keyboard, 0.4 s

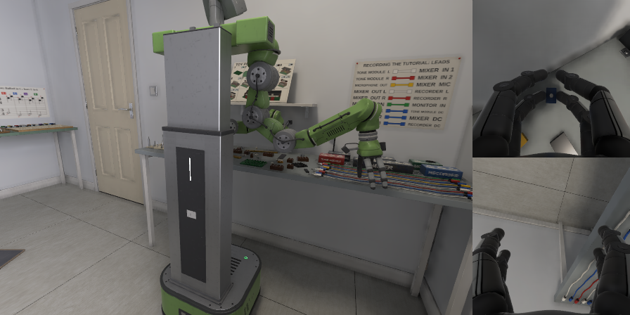R 509 266 772, 18 98 -9, 23 5 97, 126, tips 18 -74 147, 18 74 147, -18 74 147, -18 -74 147. L 381 258 1450, 59 72 37, 53 0 -85, 10, tips 18 13 146, 18 -13 146, -18 -14 147, -18 15 148. Base. Camera 1107, 1 24 97, 100 -2 0

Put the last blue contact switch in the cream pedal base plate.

L> a1 r10 s1 i2 l4 middle 0 1 0 ring 0 -1 -1
